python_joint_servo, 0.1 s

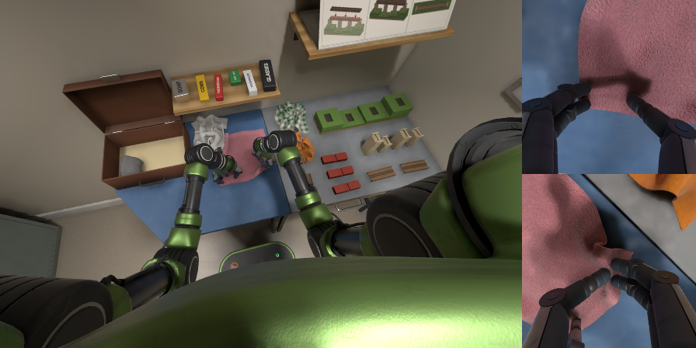R joints -7 -1 98 26 -66 138, 508 -128 38, 0 0 -100, -71 -70 0, 0, tips 0 -7 141, 12 11 145, -12 9 144. L joints -17 5 89 37 -82 107, 478 34 19, 0 2 -100, 3 -100 -2, 43, tips 0 30 145, 12 -30 147, -12 -30 146. Torso joints 686. Base. Camera 91 -15 869, 40 -10 -91, -24 -97 0
right.servo_j([-0.115, -0.012, 1.718, 0.448, -1.158, 2.407])
right.gripper.move(0.000)
right.move_thumb(0.000, -0.007, 0.141)
right.move_index(0.012, 0.011, 0.145)
right.move_middle(-0.012, 0.009, 0.144)
left.servo_j([-0.295, 0.083, 1.560, 0.647, -1.427, 1.870])
left.gripper.move(0.043)
left.move_thumb(0.000, 0.030, 0.145)
left.move_index(0.012, -0.030, 0.147)
left.move_middle(-0.012, -0.030, 0.146)
torso.move(0.686)
base.move(0.000, 0.000, 0.000)

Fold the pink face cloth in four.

right.servo_j([-0.115, -0.010, 1.716, 0.448, -1.158, 2.407])
right.move_thumb(0.000, 0.011, 0.132)
right.move_index(0.012, -0.007, 0.136)
right.move_middle(-0.012, -0.006, 0.137)
left.servo_j([-0.295, 0.085, 1.547, 0.647, -1.420, 1.864])
left.gripper.move(0.045)
left.move_thumb(0.000, 0.031, 0.146)
